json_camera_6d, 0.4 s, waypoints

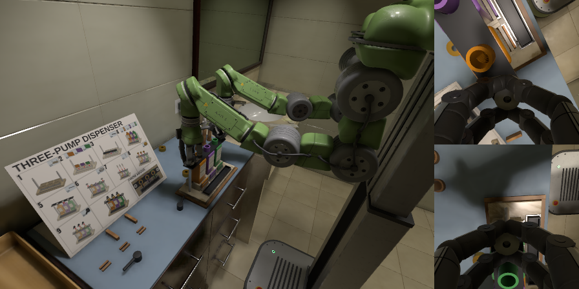R 16 -43 967, -7 84 53, 86 32 -39, 0, tips 19 -6 146, 18 5 146, -18 7 146, -18 -5 146. L -96 58 786, -7 84 53, 48 50 -72, 0, tips 20 2 145, 18 -4 146, -18 -2 145, -18 4 146. Base. Camera 650, 8 -85 -52
{"right": {"position": [0.016, -0.043, 0.967], "rotation": [0.500, -0.428, 0.752, 0.863, 0.321, -0.391], "gripper": 0.000, "thumb": [0.019, -0.006, 0.146], "index": [0.018, 0.005, 0.146], "middle": [-0.018, 0.007, 0.146], "ring": [-0.018, -0.005, 0.146]}, "left": {"position": [-0.096, 0.058, 0.786], "rotation": [0.872, -0.203, 0.445, 0.483, 0.497, -0.721], "gripper": 0.000, "thumb": [0.020, 0.002, 0.145], "index": [0.018, -0.004, 0.146], "middle": [-0.018, -0.002, 0.145], "ring": [-0.018, 0.004, 0.146]}, "base": [0.000, 0.000, 0.000]}

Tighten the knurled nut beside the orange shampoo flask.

{"right": {"position": [0.017, -0.043, 0.967], "rotation": [0.984, -0.024, 0.174, 0.160, 0.528, -0.834], "gripper": 0.000, "thumb": [0.018, 0.002, 0.142], "index": [0.018, -0.007, 0.140], "middle": [-0.018, -0.005, 0.141], "ring": [-0.018, 0.006, 0.140]}, "left": {"position": [-0.095, 0.058, 0.786], "rotation": [0.917, 0.266, -0.296, -0.391, 0.459, -0.798], "gripper": 0.000, "thumb": [0.019, -0.003, 0.142], "index": [0.018, 0.009, 0.140], "middle": [-0.018, 0.008, 0.140], "ring": [-0.018, -0.008, 0.140]}, "base": [0.000, 0.000, 0.000]}
